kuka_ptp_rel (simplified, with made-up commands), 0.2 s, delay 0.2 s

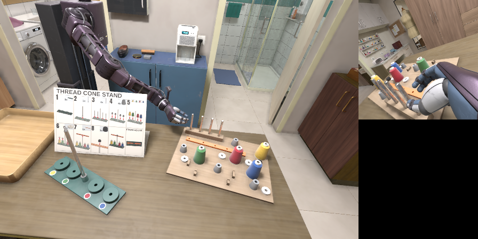R joints 59 38 -100 62 -11 -57 -160, 662 -314 954, 92 9 -37, 10 -100 0, 22, tips 13 22 105, 20 56 105, 5 57 105, -8 34 56, -18 33 50. Torso joints 789. Base. Camera 677 -1061 1516, -5 79 -61, 99 12 7

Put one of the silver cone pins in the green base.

PTP_REL {A1 -0.39, A2 -3.02, A3 0.15, A4 -5.95, A5 -0.11, A6 2.88, A7 0.60}
GRIP(22.0)
